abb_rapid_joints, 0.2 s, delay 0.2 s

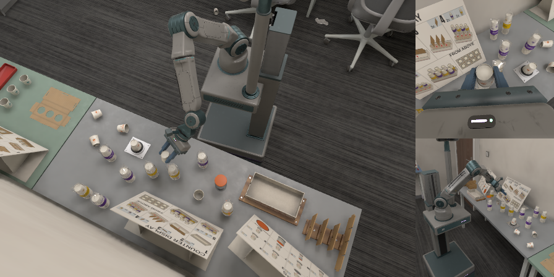R joints -51 40 51 104 78 -50 106, 180 635 240, 45 61 -65, 81 -59 0, 39. Torso joints 520. Base. Camera -181 997 1443, 16 -37 -91, -95 -31 -4
MoveAbsJ [-50.8,40.1,51.0,104.4,78.5,-50.2,106.5], vmax, fine, tool0;
g_MoveTo 38.9;
Set_torso [520.4];
Set_base [0.0,0.0,0.0];

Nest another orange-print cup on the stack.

g_MoveTo 38.7;
Set_base [16.9,0.2,1.4];
